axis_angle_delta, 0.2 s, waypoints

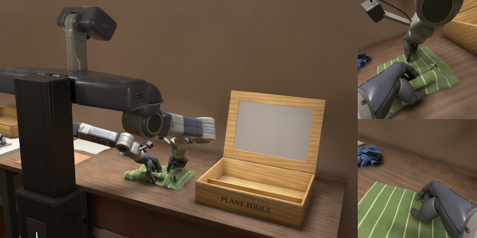R 657 -6 834, 0 42 -91, 100 0 0, 13, tips 15 27 124, 15 66 125, 6 43 74, -10 40 66, -21 39 59. L 500 -17 846, 0 -37 -93, -100 0 0, 30, tips 15 -24 124, 21 -68 125, 4 -70 125, -13 -65 122, -27 -66 109. Base. Camera -863 -818 1538, 86 44 -25, 46 -89 2

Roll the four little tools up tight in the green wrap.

right position: 0.0 0.0 -0.2; rotation: -0.81 0.55 0.20 0.1; gripper: 1.5; thumb: -0.1 -0.2 0.1; index: -0.1 0.2 0.0; middle: 0.0 0.0 0.0; ring: 0.0 0.0 0.0; little: 0.0 0.0 0.0
left position: -0.5 0.0 0.0; rotation: -0.23 -0.37 -0.90 0.4; gripper: 3.0; thumb: 0.0 0.0 0.0; index: 0.0 0.0 0.0; middle: 0.0 0.0 0.0; ring: 0.0 0.1 0.0; little: 0.0 0.0 0.0
base: 0.1 0.1 0.0
